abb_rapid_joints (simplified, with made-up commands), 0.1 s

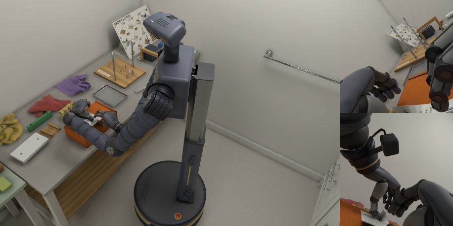R joints 20 -3 -81 79 -76 -109 100, 448 18 117, 79 -36 -50, 39 -33 86, 18, tips 15 31 124, 23 64 125, 6 64 125, -10 41 66, -21 39 60. L joints 33 10 -32 71 87 -65 -73, 537 -48 106, 3 -50 -86, -4 86 -50, 38, tips 16 -23 120, 21 -76 125, 4 -76 125, -13 -77 122, -27 -79 109. Torso joints 798. Base. Camera -74 1093 1312, 7 -71 -70, -99 -14 4
T_ROB_R: MoveAbsJ [19.6,-2.7,-81.3,78.6,-76.3,-109.1,100.4], v10, fine, tool0;
T_ROB_R: g_MoveTo 17.9;
T_ROB_R: Set_thumb [15.2,30.7,123.9];
T_ROB_R: Set_index [23.2,63.5,125.1];
T_ROB_R: Set_middle [6.1,63.6,125.1];
T_ROB_R: Set_ring [-9.8,40.6,65.7];
T_ROB_R: Set_little [-21.2,39.3,59.8];
T_ROB_L: MoveAbsJ [32.6,9.9,-32.4,70.9,86.5,-65.2,-72.9], v10, fine, tool0;
T_ROB_L: g_MoveTo 37.8;
T_ROB_L: Set_thumb [16.3,-23.4,119.6];
T_ROB_L: Set_index [21.0,-76.5,125.4];
T_ROB_L: Set_middle [3.8,-76.0,125.4];
T_ROB_L: Set_ring [-12.6,-76.9,121.7];
T_ROB_L: Set_little [-27.5,-79.1,109.3];
Set_torso [798.5];
Set_base [0.0,0.0,0.0];

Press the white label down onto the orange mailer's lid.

T_ROB_R: MoveAbsJ [19.7,-2.7,-81.2,78.3,-76.1,-108.9,100.5], v20, fine, tool0;
T_ROB_R: g_MoveTo 17.2;
T_ROB_R: Set_thumb [14.9,30.8,124.6];
T_ROB_R: Set_index [23.2,62.7,125.1];
T_ROB_R: Set_middle [6.1,63.7,125.1];
T_ROB_R: Set_ring [-9.8,40.6,65.6];
T_ROB_R: Set_little [-21.0,39.3,59.8];
T_ROB_L: MoveAbsJ [32.3,9.8,-32.3,69.7,86.8,-65.3,-74.1], v80, fine, tool0;
T_ROB_L: g_MoveTo 55.3;
T_ROB_L: Set_thumb [17.3,-5.6,121.9];
T_ROB_L: Set_index [21.1,-76.7,125.4];
T_ROB_L: Set_ring [-12.6,-77.3,121.7];
T_ROB_L: Set_little [-27.6,-79.0,109.5];
